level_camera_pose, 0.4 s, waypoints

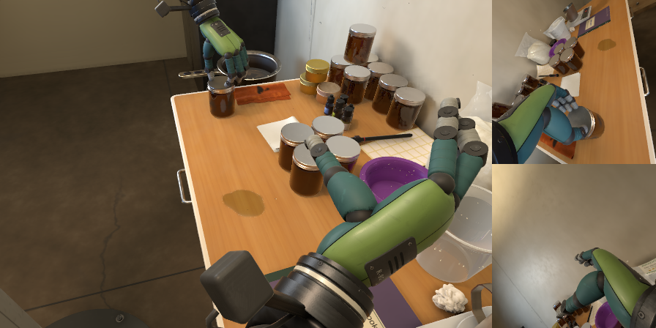R 122 179 238, 8 -9 99, 92 -39 -11, 96, tips 15 -12 123, 21 106 124, 4 106 125, -13 107 122, -28 104 102. L -55 399 738, -2 100 4, -78 -4 63, 38, tips 21 -16 124, 21 -67 123, 4 -71 123, -12 -77 122, -28 -78 109. Camera 1181, 0 68 73, 100 -1 0
R530545310508491599592461489096t500500500i500500500m500500500r500500500l500500500 L486600434498600504422496563038t500500500i500500500m500500500r500500500l500500500

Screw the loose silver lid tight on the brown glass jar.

R531545310508491599592462489096 L484607435496600505425493566041t495496500i501493502m500495502
